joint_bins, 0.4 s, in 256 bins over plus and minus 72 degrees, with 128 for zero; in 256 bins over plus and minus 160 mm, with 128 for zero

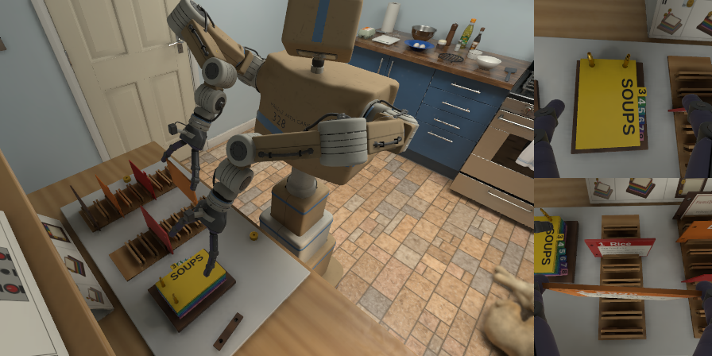R joints 134 10 -118 117 -63 -6 -72, 462 -134 233, 60 -1 -80, -5 -100 -3, 126, tips 0 -84 140, 0 84 140. L joints 112 3 -118 80 -53 -8 -98, 569 69 165, 57 -11 -81, 1 -99 15, 126, tips 0 72 146, 0 -71 147. Torso joints 549. Base. Camera 743 478 786, -55 -50 -67, -70 72 4

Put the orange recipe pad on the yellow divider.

130 127 132 102 119 154 142 255 128 128 128 128 128 128 129 147 142 162 142 100 153 254 128 128 128 128 128 128 128 128 128 128
